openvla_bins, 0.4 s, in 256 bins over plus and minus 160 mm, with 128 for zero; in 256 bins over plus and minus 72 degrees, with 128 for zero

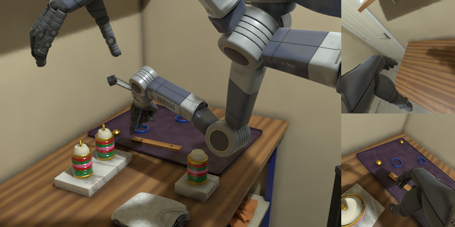R -119 46 1420, -24 89 39, 20 -34 92, 48, tips 15 16 124, 24 79 125, 7 79 125, -10 40 66, -21 39 60. L -147 -98 686, 1 92 40, 95 -13 27, 96, tips 15 12 123, 21 -106 124, 4 -106 125, -13 -107 122, -28 -104 102. Base. Camera 721, -1 -92 -40

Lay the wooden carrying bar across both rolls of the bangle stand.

180 135 171 125 152 116 106 128 128 128 128 128 128 128 127 128 128 129 128 128 129 128 128 128 128 128 128 128 255 128 128 128 128 128 128 128 128 128 128 128 128 128 128 128 128 128 128
